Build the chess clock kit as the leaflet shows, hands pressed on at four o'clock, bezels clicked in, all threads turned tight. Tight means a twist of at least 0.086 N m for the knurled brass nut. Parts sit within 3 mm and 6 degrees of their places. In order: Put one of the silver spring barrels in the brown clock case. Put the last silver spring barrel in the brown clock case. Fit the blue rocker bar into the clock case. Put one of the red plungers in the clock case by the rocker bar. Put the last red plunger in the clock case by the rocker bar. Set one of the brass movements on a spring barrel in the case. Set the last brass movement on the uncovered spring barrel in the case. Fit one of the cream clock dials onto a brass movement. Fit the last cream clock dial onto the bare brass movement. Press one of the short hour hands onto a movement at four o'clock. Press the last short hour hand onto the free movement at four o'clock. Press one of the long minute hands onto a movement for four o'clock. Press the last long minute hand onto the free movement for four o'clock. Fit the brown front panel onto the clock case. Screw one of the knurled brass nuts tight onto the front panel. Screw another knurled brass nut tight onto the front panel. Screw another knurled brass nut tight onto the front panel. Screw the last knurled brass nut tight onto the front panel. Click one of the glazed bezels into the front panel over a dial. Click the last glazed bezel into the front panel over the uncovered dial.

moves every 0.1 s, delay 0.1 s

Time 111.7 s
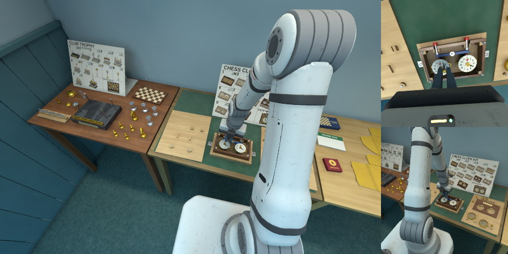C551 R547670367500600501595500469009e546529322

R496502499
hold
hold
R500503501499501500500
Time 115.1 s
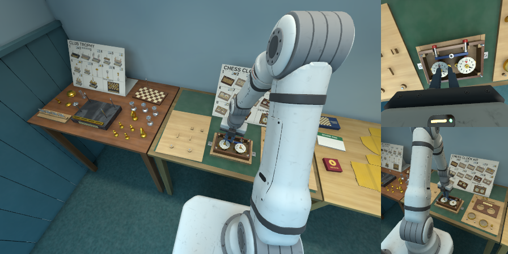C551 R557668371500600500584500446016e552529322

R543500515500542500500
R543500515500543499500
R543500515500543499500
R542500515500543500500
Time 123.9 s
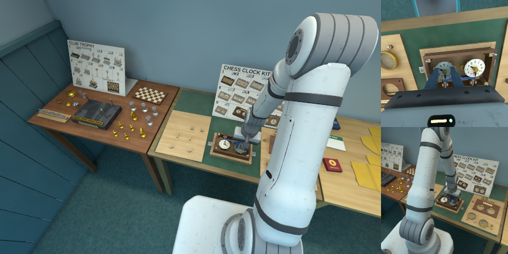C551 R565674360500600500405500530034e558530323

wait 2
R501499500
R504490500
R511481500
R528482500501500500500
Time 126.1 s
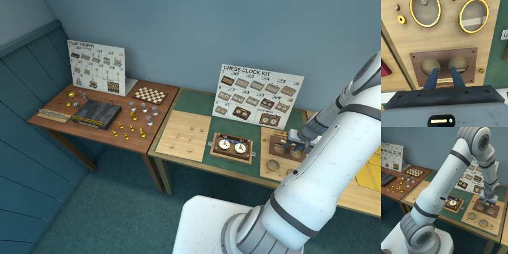C551 R628677361503599511406499533034e593540317

hold
R500507500501500500500
R500514500
R501515500
R500511500
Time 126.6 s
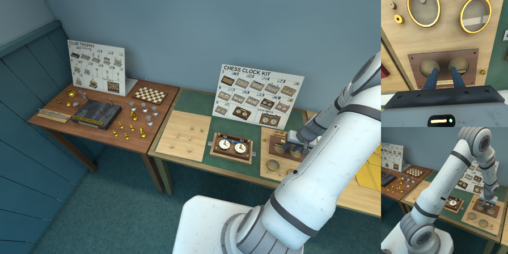C551 R628681361503599512406499533034e595543318

R500506500
R500502500
hold
hold
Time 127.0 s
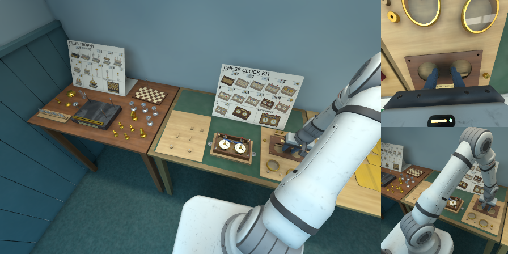C551 R628683361503599512406499533034e596544319

R500500500500500500480
hold
hold
hold
hold
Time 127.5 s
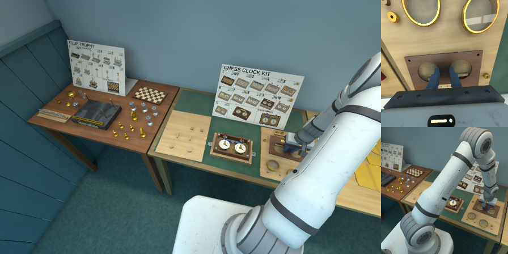C551 R628683361503599512406499533022e596544319

hold
R499493500
R499481500
R491470500
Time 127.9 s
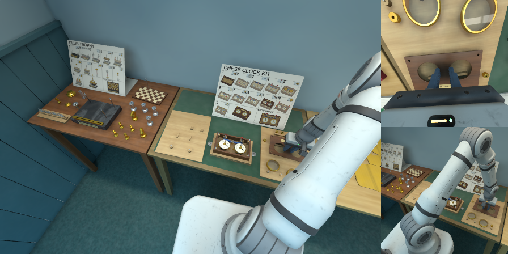C551 R627678361503599512406499534022e594541318

R478463500
R464468501499499500500
R453482502497499501500
R447494503497499501500
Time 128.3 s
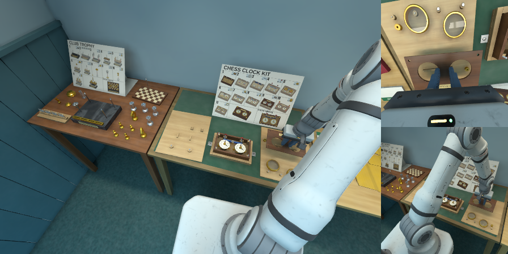C551 R614667361503599510406499533022e582531314

R445498503497499501500
R444499501497499501500
R445500501497499501500
R445500502497499501500
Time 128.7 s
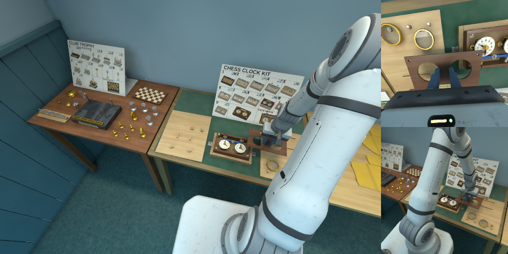C551 R590667362502600505405500531022e570528316

R445500502497499501500
R445500502498498501500
R445502502498498502500
R452505502498499502500
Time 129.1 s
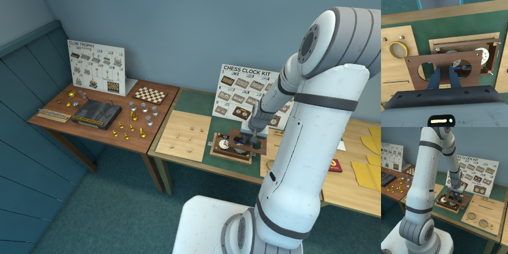C551 R563668363501600501404500529022e557527318

R465510501498500501500
R479511501
hold
R498501500
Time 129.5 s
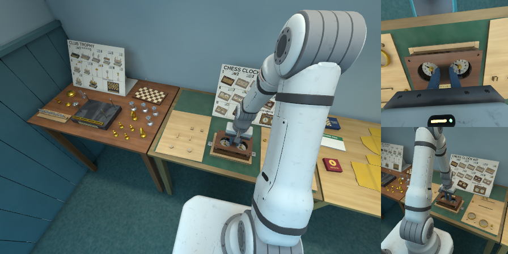C551 R556671364500600500404500529022e552529322

hold
hold
hold
R501502500
R501504500501500500500
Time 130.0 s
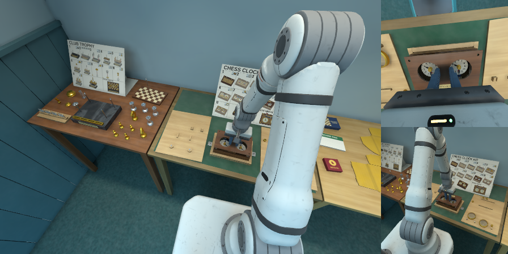C551 R556671364500600500404500529022e552529323

R500507500
R500508500
R500508500
R500507500
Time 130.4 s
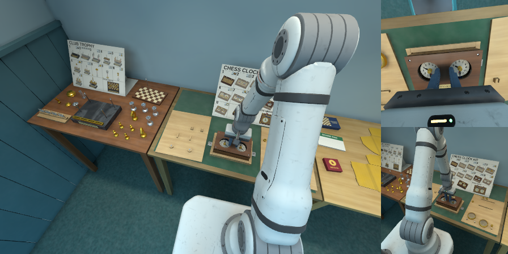C551 R556674364500600501404500529022e552531325

hold
R500501500
hold
hold
R500501500500499500510
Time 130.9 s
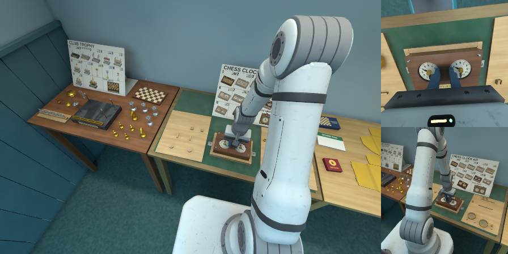C551 R556676364500600501404500529022e552532326

R500501500500499500507
hold
hold
R501493500
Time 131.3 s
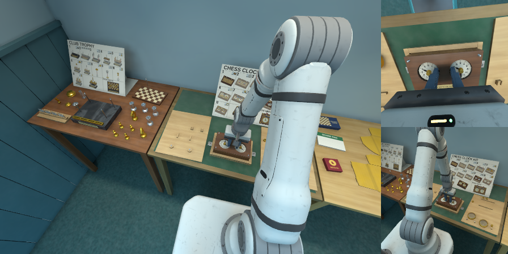C551 R556676364500600501404500528029e552532326

R504482501
R516478504500493500500
R534482510500480500500
R548490514500469500500
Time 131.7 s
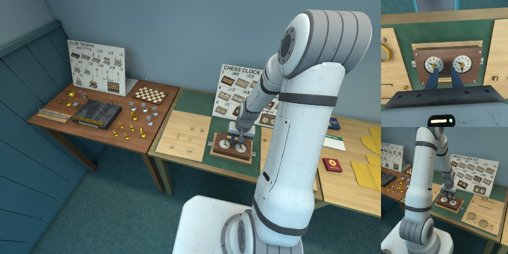C551 R566668367500600501400500509029e556528321

R553496515500462500500
R554499515500459499500
R554500516500457499500
R552504515499457499500
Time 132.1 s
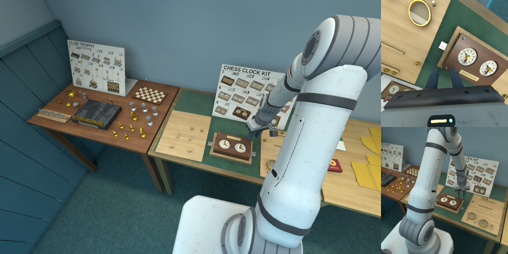C551 R589667373499600501413500450029e568532322

R549510514499459499500
R539518511500468499500
R524524507501483499500
R511521503500494500500
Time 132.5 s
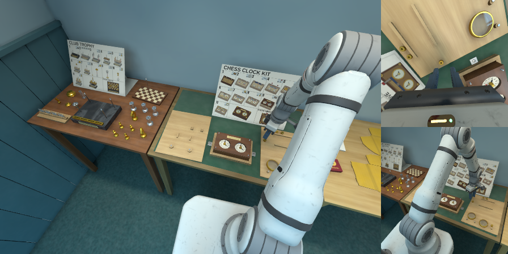C551 R603676377499600500438500422029e578541328

R503510501
hold
R499499500501500499500
hold
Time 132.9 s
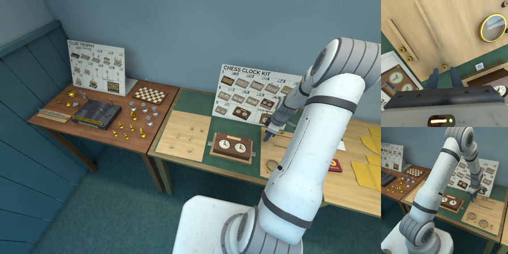C551 R604677377500600500439500421029e580542329

hold
R500509500500500500496
R500517500
R500518500
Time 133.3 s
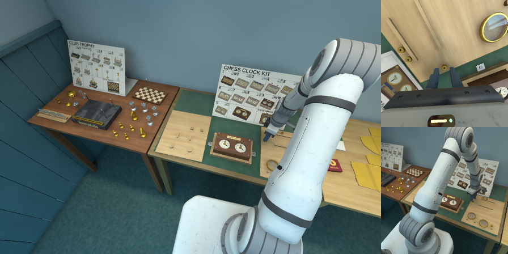C551 R604681378500600500439500421025e580545331

R500514500
R500507500
hold
hold
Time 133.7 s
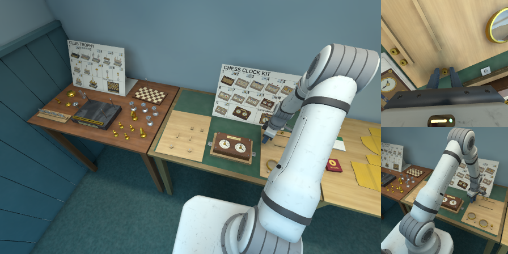C551 R604684378500600500439500421025e581547333

hold
R500500499500500500484
hold
hold
hold
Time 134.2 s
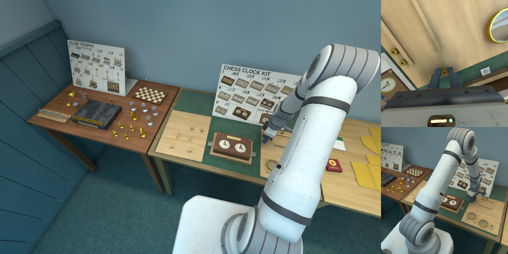C551 R604684377500600500439500421014e581547333

hold
hold
R500493500500500500495
R499483500
R495472499500498500500
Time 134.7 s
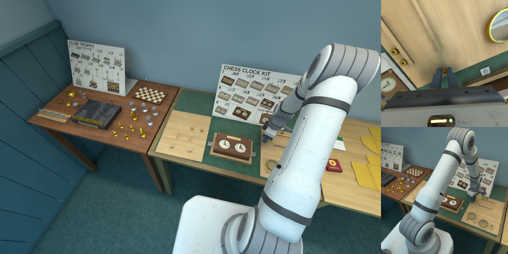C551 R604682377500600500439500421014e580545331

R489464497500495500500
R486467496500485500500
R485479496500470500500
R484489497500461500500
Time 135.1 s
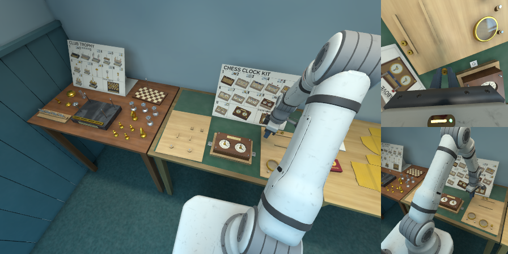C551 R598669376500600501459501409014e575536325

R483494496500458500500
R483496495500458500500
R482499495500458500500
R482500496500458500500
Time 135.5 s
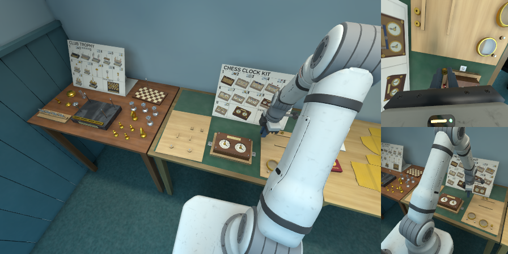C551 R591667374500600501521501402014e570533323

R482501496500458500500
R483502496500458500500
R483503495500457500500
R484506496501464500500
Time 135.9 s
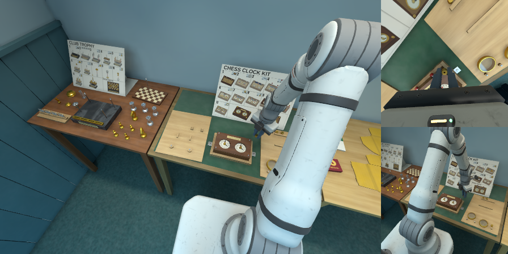C551 R584668373500600500569500428014e566532323

R486510496501477500500
R490509498500488500500
R496505499500495500500
hold
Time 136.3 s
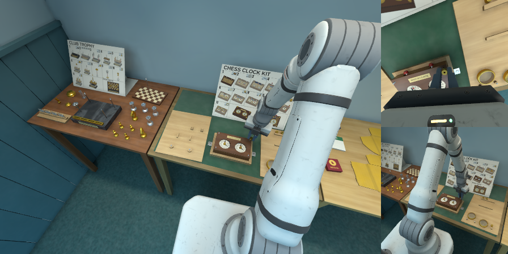C551 R579671372500600501588501453014e565533324

R500500499
hold
R500500500499500499500
R500502501
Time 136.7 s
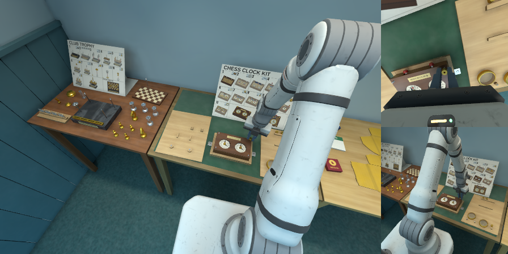C551 R579671371500600501588500453014e565533325

R500505501499500500500
R500506501499500500500
R500505500500512500500
R500502500500535500500
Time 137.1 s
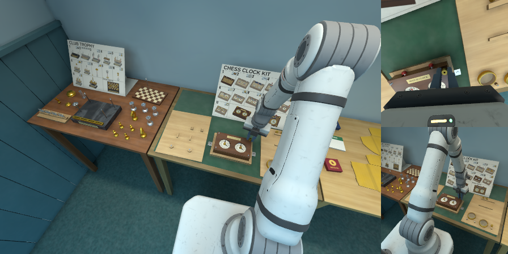C551 R579673372500600499587499451014e565535326

R500500500500551500500
R500500500500556499500
R500500500500556499500
R500500500500556500500
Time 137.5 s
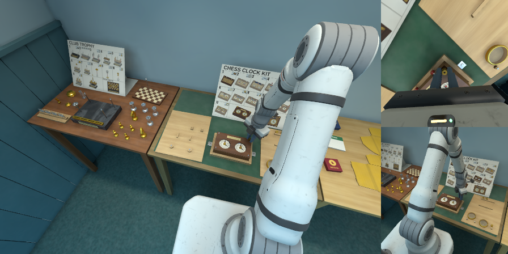C551 R579674372501600499522499402014e565535327

R500500500501557500500
R500500500501557499500
R500500500500557499500
R500500500500557500500
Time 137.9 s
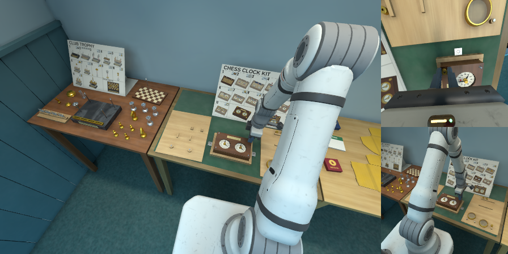C551 R579674372501600499441500419014e565535327

R500500500501556500500
R500500501501556500500
R500500501501557500500
R500500501501557499500
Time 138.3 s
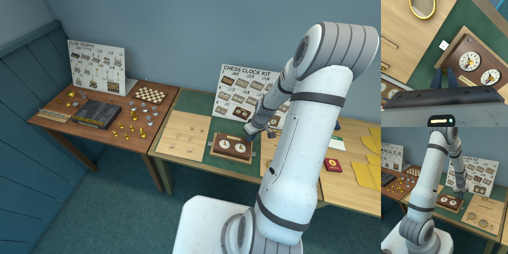C551 R579674372500600499401500490014e565535327

R500500500500556499500
R500500500500556500500
R500500500501557500500
R500500500501557499500
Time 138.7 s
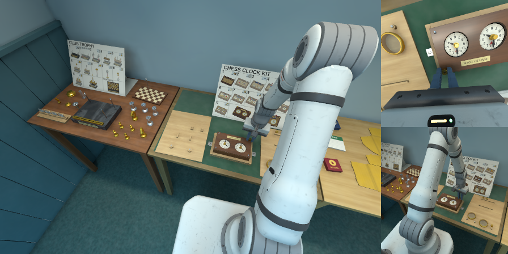C551 R579674372500600499426501568014e565535327

R500500500500557500500
R500500500500556500500
R500500500501556499500
R501500500501557499500
